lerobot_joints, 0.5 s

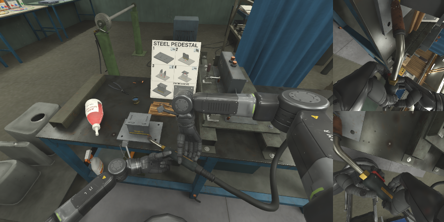R joints 84 34 -95 100 102 -97 106, 312 -112 112, -77 30 -56, 32 -57 -75, 31, tips 14 23 124, 18 69 126, 4 69 125, -12 70 121, -28 64 109. L joints 20 25 -51 92 -58 38 -113, 350 -82 93, -10 -84 54, -29 54 79, 46, tips 15 -10 125, 24 -70 126, 7 -73 125, -10 -40 66, -21 -39 60. Torso joints 264. Base. Head -8 42. Camera 78 -15 610, 70 -10 -70, -14 -99 0
{"right_j1.pos": 84.4, "right_j2.pos": 33.6, "right_j3.pos": -95.3, "right_j4.pos": 100.1, "right_j5.pos": 102.0, "right_j6.pos": -97.2, "right_j7.pos": 105.9, "right_grip.pos": 32, "right_thumb_x.pos": 13.7, "right_thumb_y.pos": 23.5, "right_thumb_z.pos": 124.2, "right_index_x.pos": 18.1, "right_index_y.pos": 68.7, "right_index_z.pos": 125.7, "right_middle_x.pos": 4.3, "right_middle_y.pos": 69.3, "right_middle_z.pos": 125.0, "right_ring_x.pos": -12.4, "right_ring_y.pos": 69.7, "right_ring_z.pos": 121.2, "right_little_x.pos": -27.9, "right_little_y.pos": 64.1, "right_little_z.pos": 109.2, "left_j1.pos": 20.4, "left_j2.pos": 25.0, "left_j3.pos": -51.0, "left_j4.pos": 91.9, "left_j5.pos": -57.7, "left_j6.pos": 38.4, "left_j7.pos": -112.9, "left_grip.pos": 48, "left_thumb_x.pos": 14.8, "left_thumb_y.pos": -10.1, "left_thumb_z.pos": 124.6, "left_index_x.pos": 24.4, "left_index_y.pos": -70.1, "left_index_z.pos": 126.2, "left_middle_x.pos": 6.6, "left_middle_y.pos": -72.5, "left_middle_z.pos": 125.2, "left_ring_x.pos": -9.8, "left_ring_y.pos": -40.0, "left_ring_z.pos": 66.0, "left_little_x.pos": -21.1, "left_little_y.pos": -38.9, "left_little_z.pos": 59.7, "t1.pos": 264.4, "forward.pos": 0.0, "left.pos": 0.0, "turn_left.pos": 0.0, "pan.pos": -8.1, "tilt.pos": 42.1}

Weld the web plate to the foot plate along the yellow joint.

{"right_j1.pos": 84.5, "right_j2.pos": 33.3, "right_j3.pos": -95.2, "right_j4.pos": 99.8, "right_j5.pos": 102.3, "right_j6.pos": -97.2, "right_j7.pos": 106.4, "right_grip.pos": 16, "right_thumb_x.pos": 18.9, "right_thumb_y.pos": 65.9, "right_thumb_z.pos": 106.1, "right_index_x.pos": 19.8, "right_index_y.pos": 41.7, "right_index_z.pos": 115.6, "right_middle_x.pos": 4.9, "right_middle_y.pos": 54.1, "right_middle_z.pos": 119.2, "right_ring_x.pos": -12.4, "right_ring_y.pos": 64.8, "right_ring_z.pos": 121.2, "right_little_x.pos": -27.5, "right_little_y.pos": 61.7, "right_little_z.pos": 108.8, "left_j1.pos": 20.3, "left_j2.pos": 25.3, "left_j3.pos": -50.8, "left_j4.pos": 92.1, "left_j5.pos": -57.5, "left_j6.pos": 38.7, "left_j7.pos": -112.9, "left_grip.pos": 24, "left_thumb_x.pos": 19.6, "left_thumb_y.pos": -59.0, "left_thumb_z.pos": 108.5, "left_index_x.pos": 20.7, "left_index_y.pos": -46.5, "left_index_z.pos": 117.0, "left_middle_x.pos": 5.4, "left_middle_y.pos": -49.9, "left_middle_z.pos": 116.0, "left_ring_x.pos": -9.7, "left_ring_y.pos": -40.0, "left_ring_z.pos": 61.2, "left_little_x.pos": -20.3, "left_little_y.pos": -40.0, "left_little_z.pos": 55.0, "t1.pos": 264.5, "forward.pos": 0.1, "left.pos": 0.1, "turn_left.pos": 0.0, "pan.pos": -8.1, "tilt.pos": 42.1}
